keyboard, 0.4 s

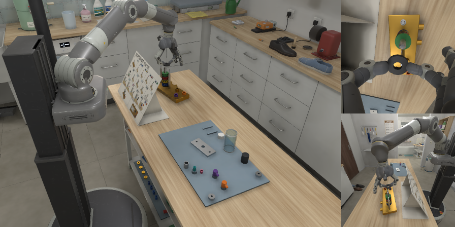R -27 737 1629, -6 100 -5, 83 8 55, 32, tips 0 -29 158, 30 94 176, 0 26 161, -30 94 176. Base. Camera 936, 0 57 82, 100 0 0

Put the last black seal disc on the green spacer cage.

> a9 f14 w22 q3 x15
